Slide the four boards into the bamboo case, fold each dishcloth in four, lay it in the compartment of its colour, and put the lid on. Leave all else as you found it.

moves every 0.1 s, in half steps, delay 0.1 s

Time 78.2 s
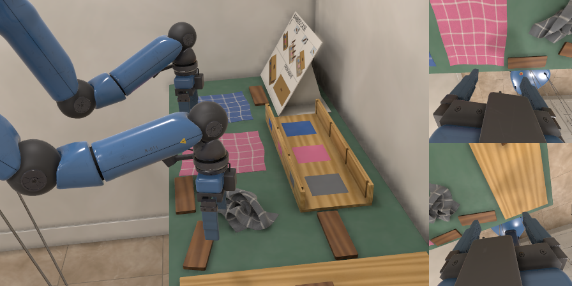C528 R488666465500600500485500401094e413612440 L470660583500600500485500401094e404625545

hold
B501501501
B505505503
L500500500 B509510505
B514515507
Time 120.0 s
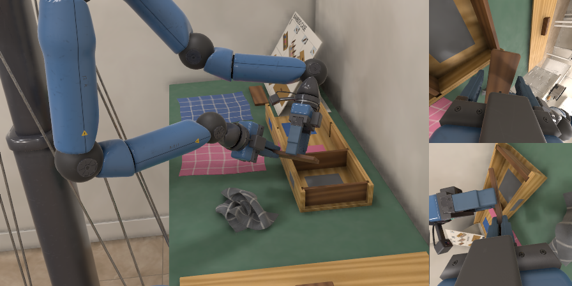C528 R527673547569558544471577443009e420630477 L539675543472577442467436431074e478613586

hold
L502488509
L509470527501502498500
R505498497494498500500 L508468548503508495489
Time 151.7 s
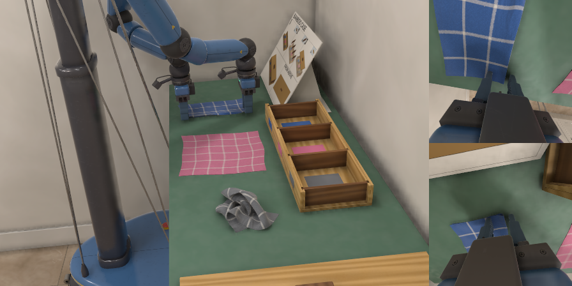C528 R515705685500600500511500401036e460621633 L457705679500600500511500401036e400626731

hold
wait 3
R499500502
hold
hold
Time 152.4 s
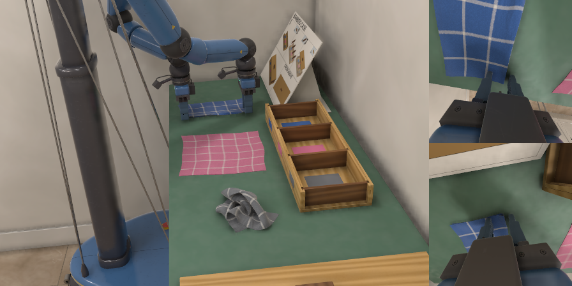C528 R515705685500600500511500401036e460621633 L457705679500600500511500401036e400626731

hold
R498476499500496500510 L502476507500506500510
R493454496501488498500 L504456516498512499500
R487466493501478498500 L507466527498520499500
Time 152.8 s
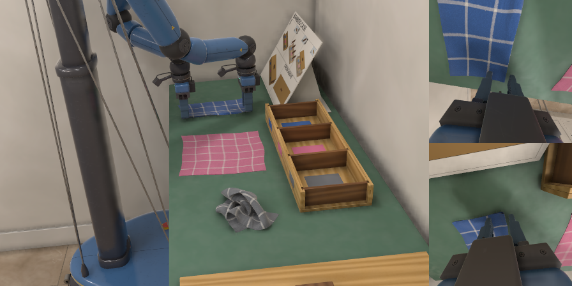C528 R515702685500600501514501401036e459621632 L458702680500600500508500400036e399626731

R482486489501470498500 L511486538499530498500
R482494489502466499500 L513494545499534498500
R483496487502464499500 L514496547499536498500
R483498487502464499500 L517498546499536498500
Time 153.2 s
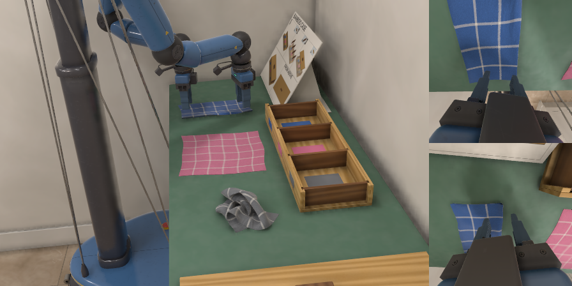C528 R511698683501600502537502407046e454624628 L460698688501600498485498401046e392624729

R483498487502466499500 L515498545501536496500
R483496487502466499500 L515496545501536496500
R483498487502466499500 L515496545499534498500
R482498489502466499500 L515496543499534498500
